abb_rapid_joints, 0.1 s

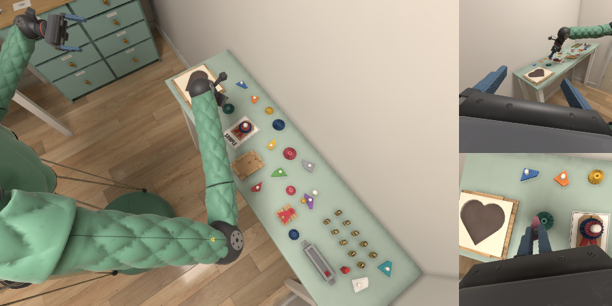R joints 25 38 -46 109 22 -75 46, 744 -191 95, 51 3 -86, 7 -100 0, 11. L joints -13 22 23 117 106 -73 91, 570 370 267, 49 -87 -7, -83 -43 -37, 110. Torso joints 901. Base. Camera 288 -581 936, 30 23 -92, 59 -81 -1
T_ROB_R: MoveAbsJ [25.0,37.8,-46.2,109.0,22.2,-75.5,45.6], vmax, fine, tool0;
T_ROB_R: g_MoveTo 11.2;
T_ROB_L: MoveAbsJ [-12.6,21.7,22.9,117.0,105.5,-73.2,91.4], vmax, fine, tool0;
T_ROB_L: g_MoveTo 110.0;
Set_torso [900.6];
Set_base [0.0,0.0,0.0];

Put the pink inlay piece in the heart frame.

T_ROB_R: MoveAbsJ [27.1,33.9,-48.8,107.8,21.8,-76.0,43.3], vmax, fine, tool0;
T_ROB_R: g_MoveTo 7.0;
T_ROB_L: MoveAbsJ [-12.6,21.7,22.9,117.1,105.5,-73.2,91.5], vmax, fine, tool0;
